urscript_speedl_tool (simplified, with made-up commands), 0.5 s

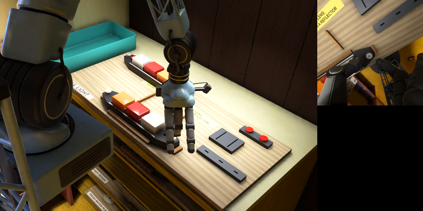R 80 710 851, 0 100 -1, 10 -1 -99, 32, tips 0 -29 176, 30 124 157, 0 27 178, -30 125 157. Base. Camera 827, 2 60 80, 100 -4 0

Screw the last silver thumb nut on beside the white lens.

speedl(in_tool([0.000, 0.000, 0.004, 0.02, 0.01, -1.56]), a=5)
rq_move(201)
set_thumb([0.000, 0.000, 0.000])
set_index([0.000, 0.000, 0.000])
set_middle([0.000, 0.000, 0.000])
set_ring([0.000, 0.000, 0.000])
set_base([0.000, 0.000, 0.000])
